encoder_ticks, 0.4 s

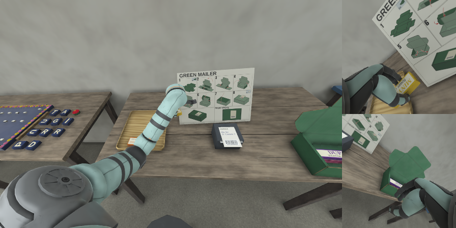R joints 16 79 -8 132 69 -82 80, 454 -334 954, 14 -1 -99, 99 -6 14, 22, tips 13 22 104, 18 57 105, 4 57 105. L joints 40 20 -1 100 44 -140 103, 558 313 903, 0 0 -100, -67 -74 0, 27, tips 13 -17 104, 18 -57 105, 3 -57 105. Torso joints 228. Base. Head 31 36. Camera 143 45 1357, 60 42 -68, 51 -86 -7
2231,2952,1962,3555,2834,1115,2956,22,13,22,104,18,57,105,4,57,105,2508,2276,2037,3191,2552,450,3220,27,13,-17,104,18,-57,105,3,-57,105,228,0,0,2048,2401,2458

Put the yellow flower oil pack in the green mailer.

2231,2951,1961,3556,2832,1114,2957,22,13,22,104,18,56,105,4,57,105,2562,2197,2024,3139,2504,379,3316,12,14,-29,102,18,-49,103,3,-54,104,229,0,0,2048,2400,2458
